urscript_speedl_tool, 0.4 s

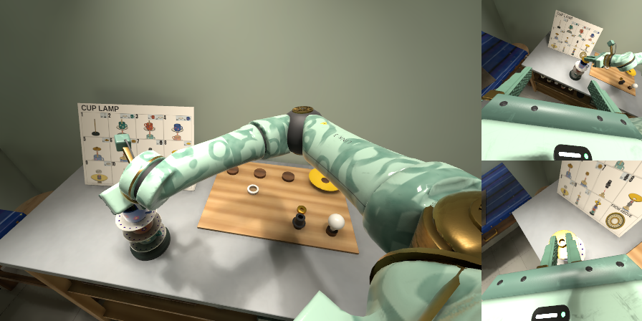R -265 370 332, -62 64 46, 60 1 80, 17. L -416 130 -14, -7 53 84, 100 -1 9, 110. Base. Head -39 40. Camera 598, 0 64 77, 100 0 0

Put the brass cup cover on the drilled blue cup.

speedl(in_tool([-0.049, 0.000, 0.039, 0.00, 0.00, 0.00]), a=5) # right
rq_move(255) # right
speedl(in_tool([0.000, 0.000, 0.000, 0.00, 0.00, 0.00]), a=5) # left
rq_move(0) # left
set_base([0.000, 0.000, 0.000])
set_head([0.00, 0.00])
